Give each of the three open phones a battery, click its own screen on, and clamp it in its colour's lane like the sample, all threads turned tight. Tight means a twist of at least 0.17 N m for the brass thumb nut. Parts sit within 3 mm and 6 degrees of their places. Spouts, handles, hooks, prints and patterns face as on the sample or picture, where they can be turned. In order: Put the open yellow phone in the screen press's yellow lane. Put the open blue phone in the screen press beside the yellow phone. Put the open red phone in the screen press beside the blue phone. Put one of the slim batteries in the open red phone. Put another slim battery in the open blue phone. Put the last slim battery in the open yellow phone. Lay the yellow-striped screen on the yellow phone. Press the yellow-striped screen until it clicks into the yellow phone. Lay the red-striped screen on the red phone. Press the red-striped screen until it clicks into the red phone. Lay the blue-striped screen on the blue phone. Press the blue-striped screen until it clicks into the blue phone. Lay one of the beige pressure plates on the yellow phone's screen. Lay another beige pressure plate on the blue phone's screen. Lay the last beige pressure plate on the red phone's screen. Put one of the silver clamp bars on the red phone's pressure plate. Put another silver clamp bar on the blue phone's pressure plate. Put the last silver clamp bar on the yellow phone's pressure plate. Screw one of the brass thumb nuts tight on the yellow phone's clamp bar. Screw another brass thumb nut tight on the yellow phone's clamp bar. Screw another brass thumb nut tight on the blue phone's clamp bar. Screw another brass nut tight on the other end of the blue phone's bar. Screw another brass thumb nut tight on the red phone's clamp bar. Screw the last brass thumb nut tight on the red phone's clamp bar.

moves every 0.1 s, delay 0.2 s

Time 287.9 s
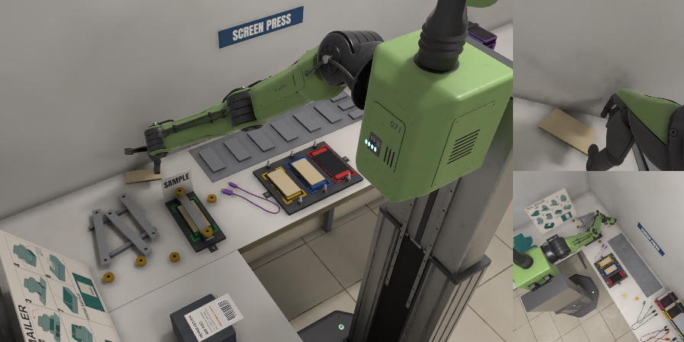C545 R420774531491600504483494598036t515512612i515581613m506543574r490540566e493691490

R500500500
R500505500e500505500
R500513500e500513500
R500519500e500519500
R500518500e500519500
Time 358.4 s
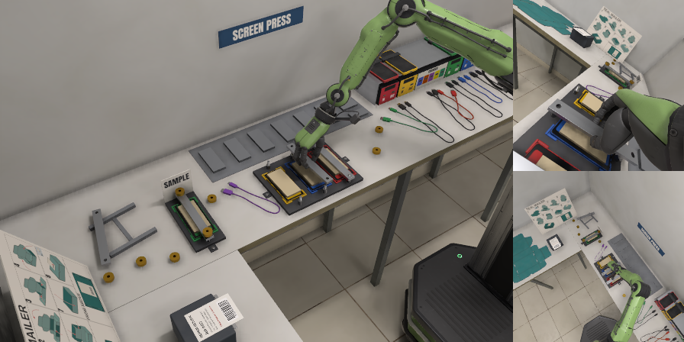C545 R538770528501600499416500446019t514530624i523563625m505563625r490543556e598667566

R499501497501503501500
hold
hold
hold
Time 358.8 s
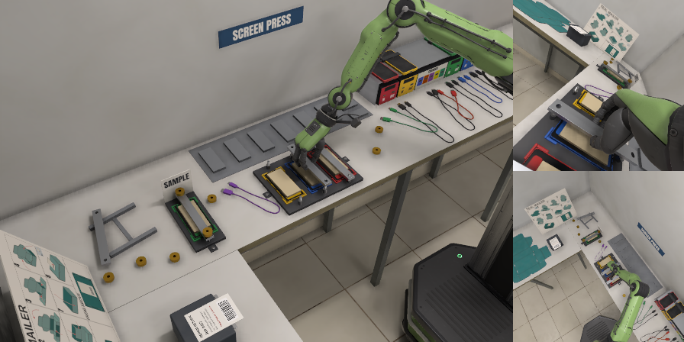C545 R537771527500600500414499449019t514530624i523563625m505563625r490543556e597666564

hold
R500501499
R500505499e500505500
R500508500e501509502
R500506500e501508501
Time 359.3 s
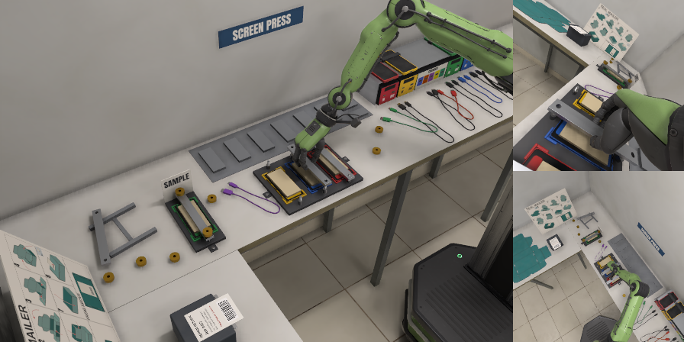C545 R537771527500600500414500449019t514530624i523563625m505563625r490543556e597666564

Re500503501
hold
hold
hold
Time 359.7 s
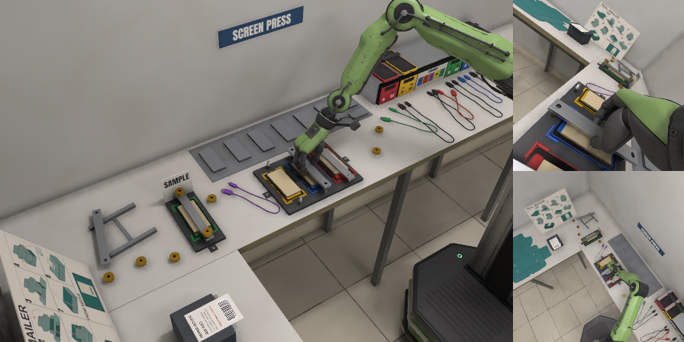C545 R537773527500600500414500449019t514530624i523563625m505563625r490543556e597669564

hold
R500502500
R500506500e500507501
R500508499e501510502
R500506499e501508501
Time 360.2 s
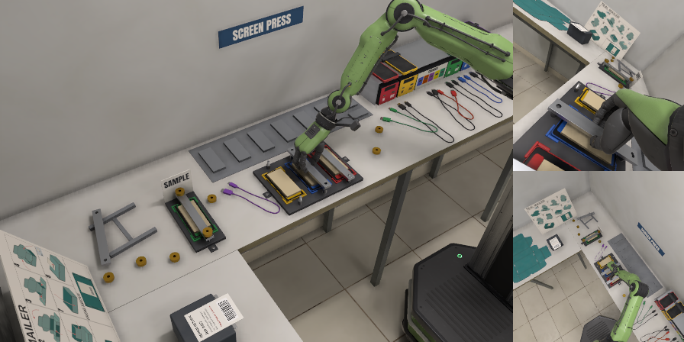C545 R537774527500600500414500449019t514530624i523563625m505563625r490543556e597669564

hold
hold
hold
hold
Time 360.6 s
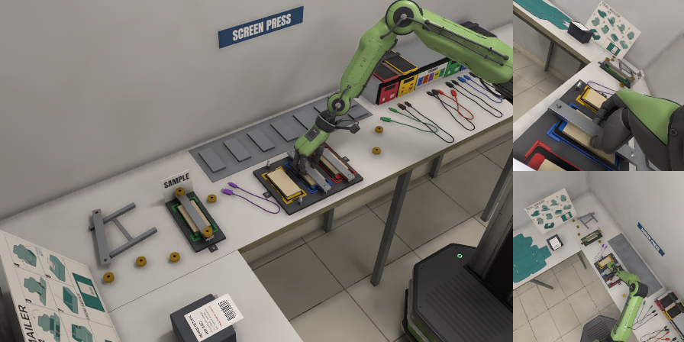C545 R537776526500600500414500449019t514530624i523563625m505563625r490543556e597672564

R500500500t502518495i499491498m500489496
Rt500504499i500498499m500497499
R500496500498500501500t500499500i500501500m500501500
R500491502496500501500t500498500i500503500m500503500
R494485509494500502500t500497500i500504500m500504500
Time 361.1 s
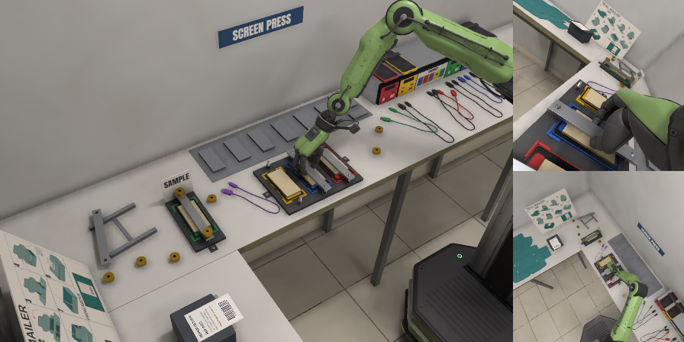C545 R537776526500600500414499449020t514528624i524563625m506563626r490543556e597672564

R487480517492501502500t500497500i500504500m500504500
R483481524492502502500t501497500r500498504
R482485527493503501500t501497500i500503500m500503500r500499505
R486490524495503501500t501497500i500503500m501503499r500499505
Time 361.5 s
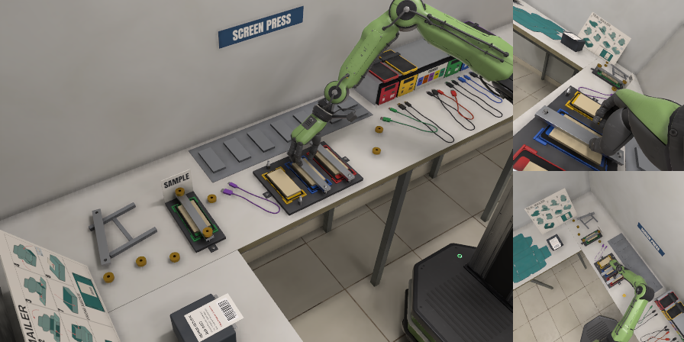C545 R534770530497600491414493450027t513526624i524567625m506567626r490543556e602673572

R491494518497503501500t501498500r500499506
R496498509
Rr500499504
R499500500500500500500
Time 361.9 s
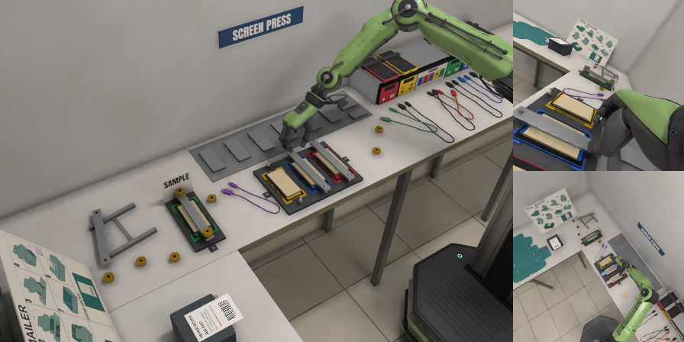C545 R528765540495598484412488455033t514523624i524571625m506571625r490542562e606676579

hold
hold
B504500500
R500500499 B510500500
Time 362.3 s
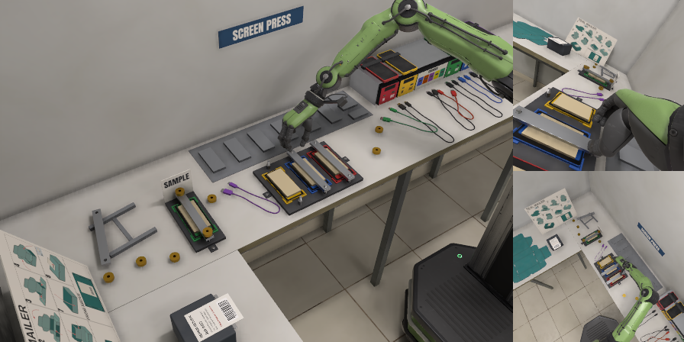C545 R528765541495598483412488455034t515522624i524571625m507571625r490541566e606677580

B517500500
B524500501
B530500501
B536500501
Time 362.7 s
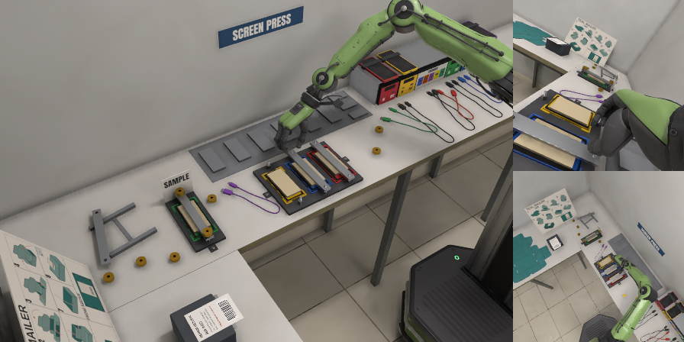C545 R525765539495598483412488455034t515522624i524571625m507571625r490541566e602677578

B543500501
B549500501
B553500501
B557500501
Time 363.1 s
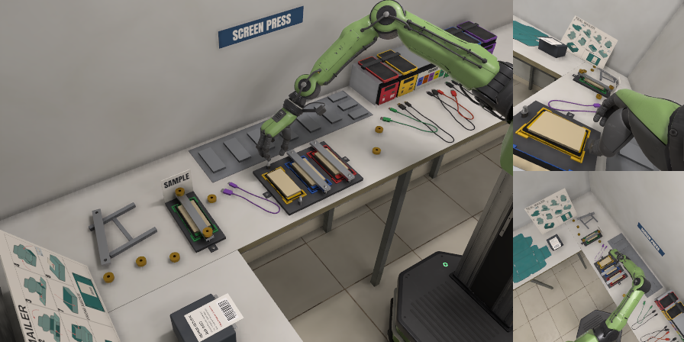C545 R509764529495598483412487455034t515522624i524571625m507571625r490541566e589676569

B561500501
B564500501
B567500501
B569500501
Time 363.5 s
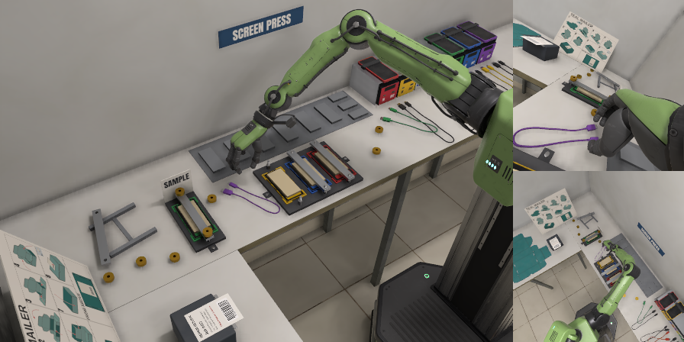C545 R490765517495598483412488455034t515522624i524571625m507571625r490541566e567676556

B571500501
B571500501
B571500501
B570500501
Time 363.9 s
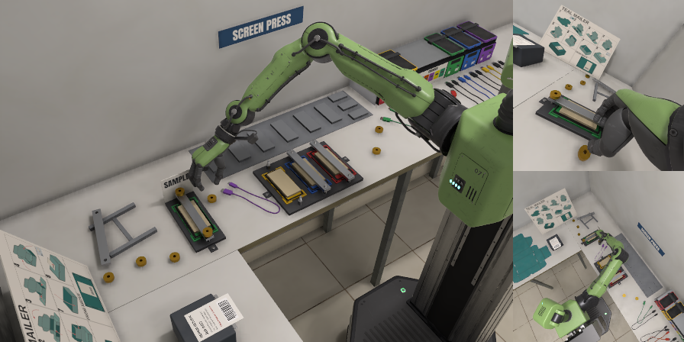C545 R460765498495598483412488454034t515522624i524571625m507571625r490541566e541676540

B569500501
B567500501
B565500502
B560500501
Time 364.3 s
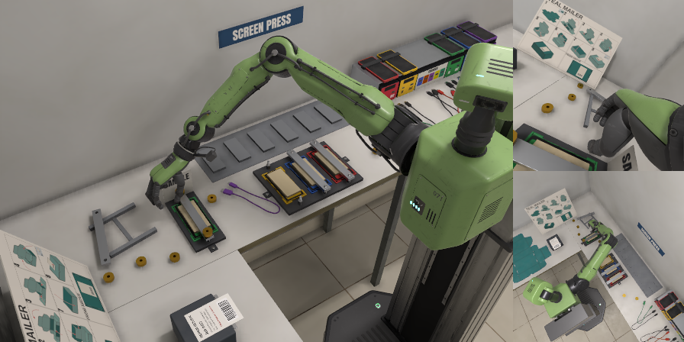C545 R436765484495598483412488454034t515522624i524571625m507571625r490541566e514676524

B556500501
B552500501
B547500501
B542500501
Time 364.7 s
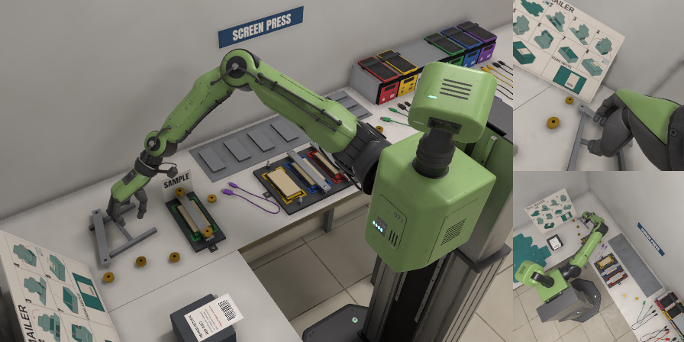C545 R411765468495598483412488454034t515522624i524571625m507571625r490541566e490676509

B536500501
B529500500
B523500500
B516500500
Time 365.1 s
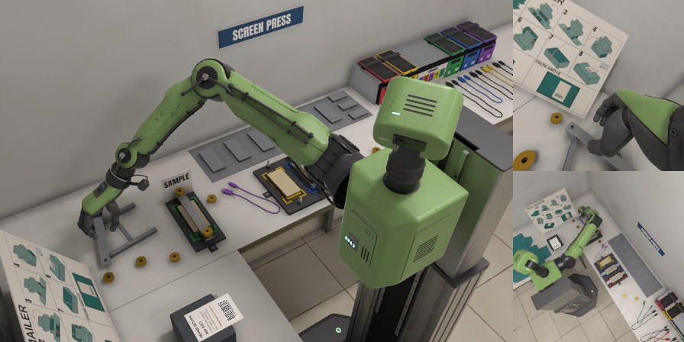C545 R397765459495599483412488453034t515522624i524571625m507571625r490541566e474676499

B509500500
hold
hold
R500502506500502500500
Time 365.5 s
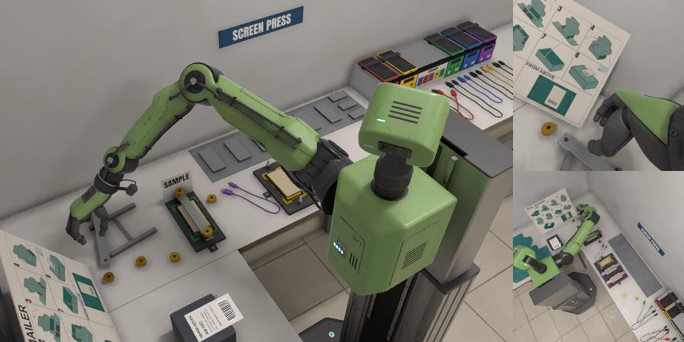C545 R390765454495599483412488453034t515522624i524571625m507571625r490541566e468676495

R497508511501504499500
R497516514504506497500
R498522513506507497500
R500520510505507498500
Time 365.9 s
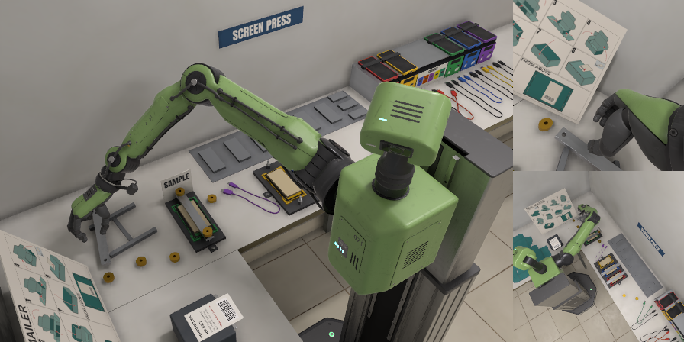C545 R390766457495599484411489456034t515522624i524571625m507571625r490541566e468677495

R501515506504505498500
R500508503502503499500
hold
hold
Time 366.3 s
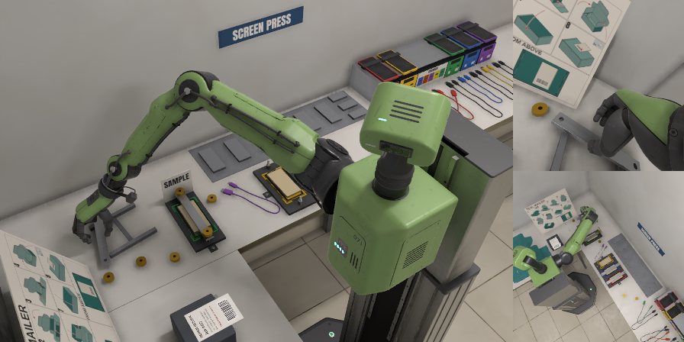C545 R390775462498600492407495464034t515522624i524571625m507571625r490541566e464679491

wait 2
R500500504
R500501508
R500501509
R500501507500501500500
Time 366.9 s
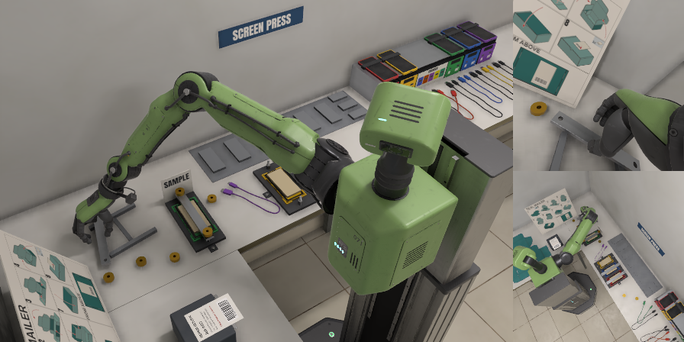C545 R390775463498600492406495465034t515522624i524571625m507571625r490541566e464679491

R500502504
R501503503
R500507502503500499500
R500510500505500498500
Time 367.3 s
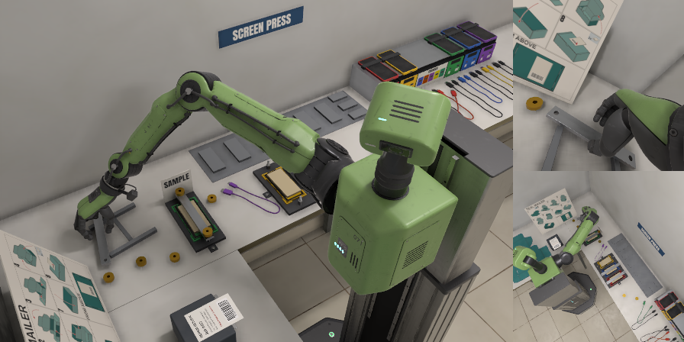C545 R390776466498600492406495466034t515522624i524571625m507571625r490541566e465680493

R499509498505500499500
R499506498503500499500
hold
hold
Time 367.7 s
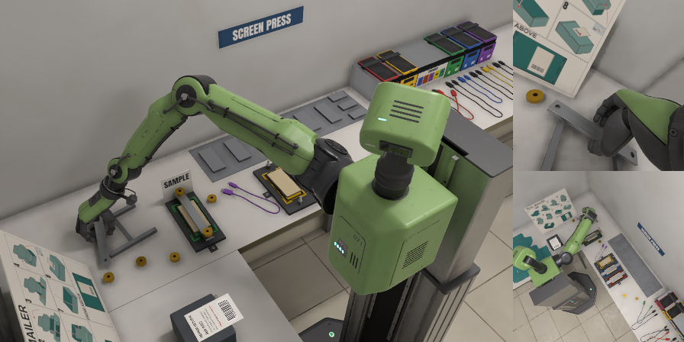C545 R390779467500600496406499466034t515522624i524571625m507571625r490541566e463680489

hold
Rt500505500i500496500m500496500
hold
Rt500505500i500496500m500496500
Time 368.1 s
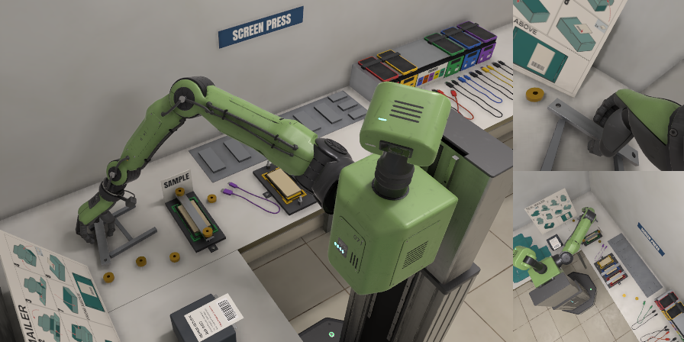C545 R390780467501600498406500466034t515522624i524571625m507571625r490541566e462680488

Rt500504500i500496500m500496500
Rt500504500i500496500m500496500
R500500500t500504500i500496500m500496500
Rt500501500i499500500m499500500
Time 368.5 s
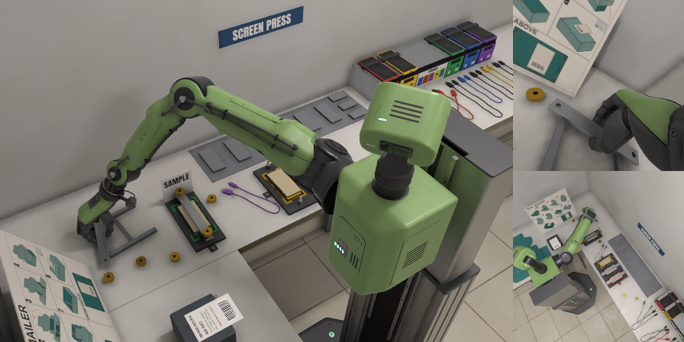C545 R390780467501600498406500466023t515528624i524566625m507566625r490541566e462680488

Rt501511497i499496499m499496499r500500499
Rt502522492i499491497m499491496r500500497
Rt503528489i499486496m500487495
Ri498486495m500487494r500500497
Rt502526490i498485495m500486494r500500497
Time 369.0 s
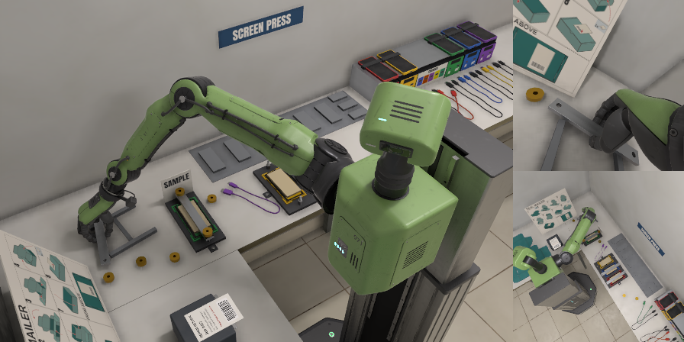C545 R390780467501600498406500466021t515529624i523565625m506565625r490541565e462680488

Rm499486494
Rr500500497
Rr500501497
hold
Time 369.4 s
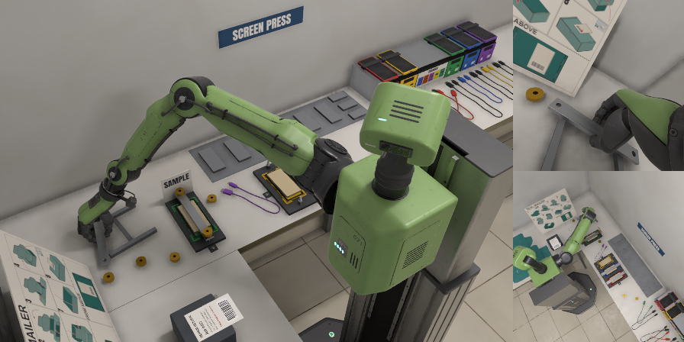C545 R390780467501600498406500466019t515531624i524564625m507565625r490541561e462680488

hold
Rr500501498
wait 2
R500497499
R500490499e500491500
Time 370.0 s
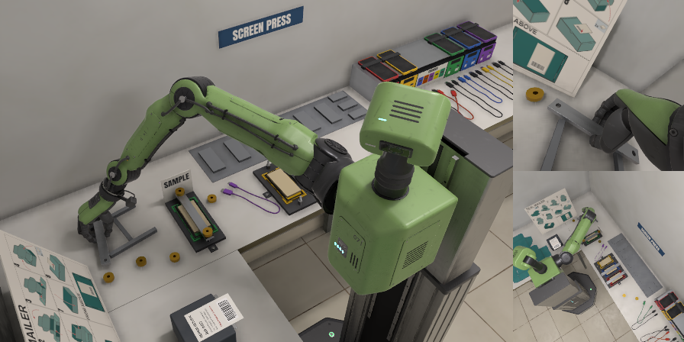C545 R390780467501600498406500466019t515531624i524564625m506565625r490542557e462680488

R500483500e500482499
R501478500e500479500
R501481500e500481500
R501487500e500487500
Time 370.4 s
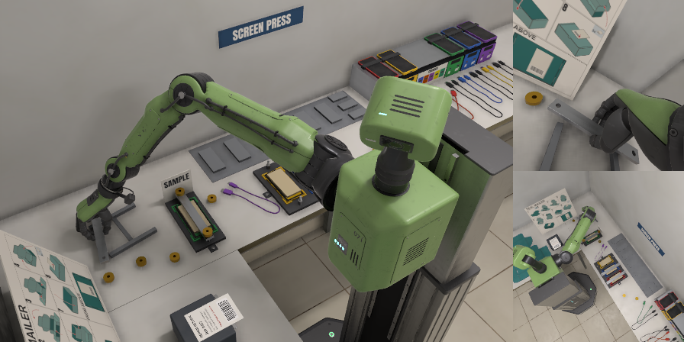C545 R390776466501600498406500466019t515531624i524564625m506565625r490542556e462676488

R500496500
hold
hold
hold
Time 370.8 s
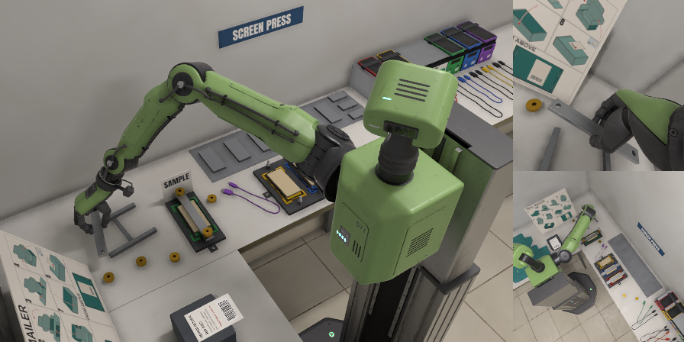C545 R390770467501600498406500466019t515531624i524564625m506565625r490542556e462671488

hold
R499491497499498502500
R497482495496495503500
R497472493494493505500
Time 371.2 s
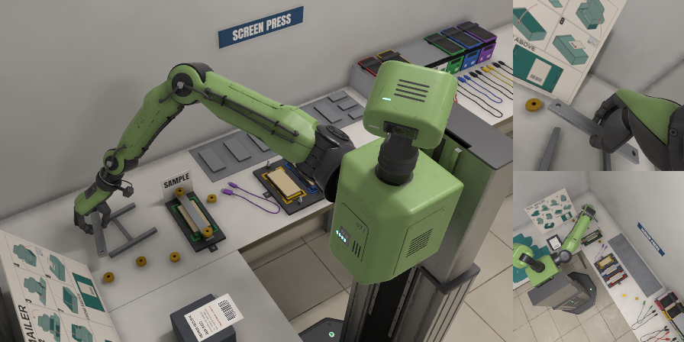C545 R390770466500600498406500466019t515531624i524564625m506565625r490542556e462671488

R497467492492491506500
R498466492491491506500
R499469494491491506500
R500477494493492505500
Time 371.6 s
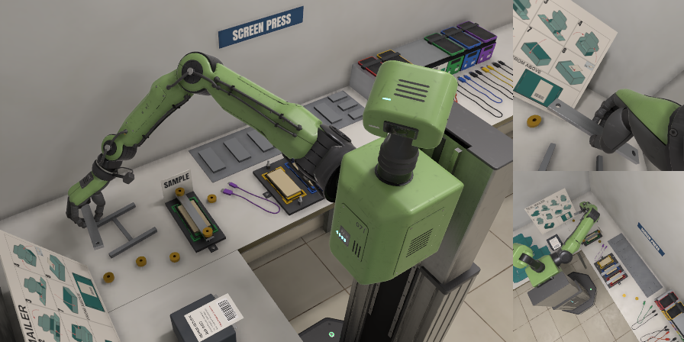C545 R388758463493599488411489456019t515531624i524564625m506565625r490542556e467669495

R501485495496494504500
R501492497
hold
R501499499500500500500
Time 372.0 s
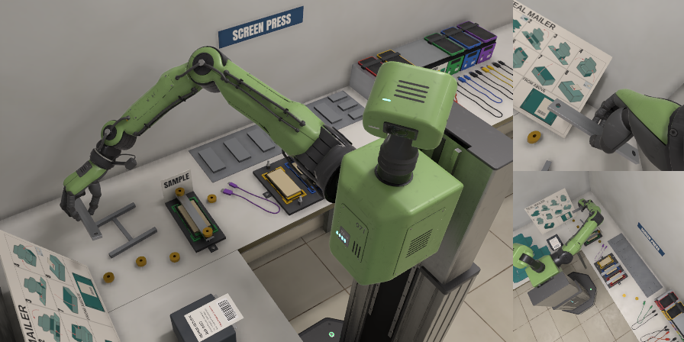C545 R388749460488597479417478448019t515531624i524564625m506565625r490542556e472671501

hold
hold
B497500500
B490500500
